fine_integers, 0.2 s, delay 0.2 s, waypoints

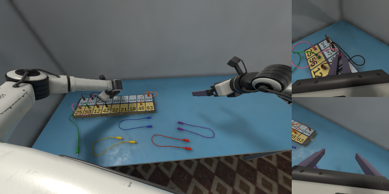R 593 -201 228, 61 24 -76, 54 -82 18, 128. L 527 453 58, 14 71 -69, 98 -19 0, 12. Base. Head 14 48. Camera 146 18 588, 65 16 -74, 24 -97 0
59339,-20135,22755,-27642,-9255,-10812,12800,52749,45312,5772,-19355,-15931,-8315,1182,0,0,0,2459,8395

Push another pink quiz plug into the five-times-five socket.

59392,-20090,22735,-27648,-9260,-10801,12800,52401,45132,4591,-19509,-16026,-8129,0,-10,-3,-2,2384,8392
